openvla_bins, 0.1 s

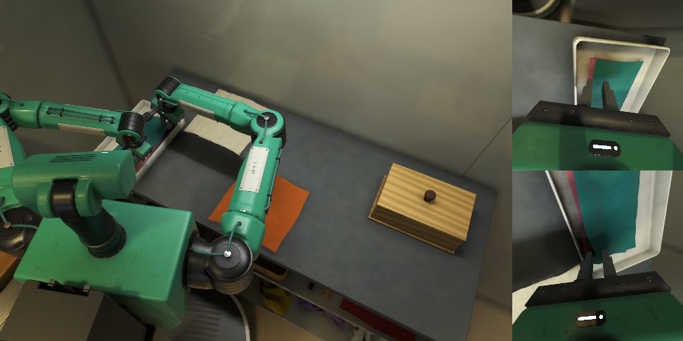R -330 -173 1398, -25 39 89, -82 -58 2, 18. L -420 -49 1319, -23 40 89, -82 -57 4, 18. Base. Camera 1132, -1 -55 -84

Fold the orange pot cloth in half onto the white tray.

132 127 121 127 129 125 51 132 127 121 125 131 124 51 128 128 128
